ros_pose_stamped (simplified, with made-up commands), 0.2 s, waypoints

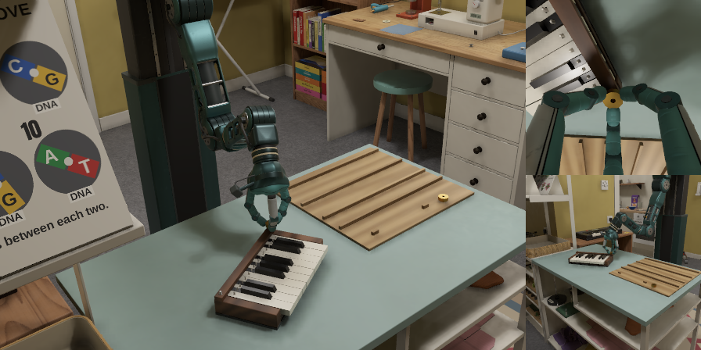R 507 -85 64, 1 0 -100, -90 44 -1, 19, tips 0 -18 151, 15 9 150, -15 9 150. Base. Camera 1498 -778 836, -73 50 -47, 59 80 -6
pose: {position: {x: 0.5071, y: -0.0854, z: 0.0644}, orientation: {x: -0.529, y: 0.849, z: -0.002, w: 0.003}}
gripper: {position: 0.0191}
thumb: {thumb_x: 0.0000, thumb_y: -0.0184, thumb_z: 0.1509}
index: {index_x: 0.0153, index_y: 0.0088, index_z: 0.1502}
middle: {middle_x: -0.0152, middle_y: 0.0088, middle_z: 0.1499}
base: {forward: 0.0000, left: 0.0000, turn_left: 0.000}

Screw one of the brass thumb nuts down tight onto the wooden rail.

pose: {position: {x: 0.5071, y: -0.0855, z: 0.0644}, orientation: {x: -0.518, y: 0.856, z: -0.002, w: 0.003}}
gripper: {position: 0.0041}
thumb: {thumb_x: 0.0000, thumb_y: 0.0005, thumb_z: 0.1410}
index: {index_x: -0.0082, index_y: -0.0049, index_z: 0.1344}
middle: {middle_x: 0.0078, middle_y: -0.0046, middle_z: 0.1352}
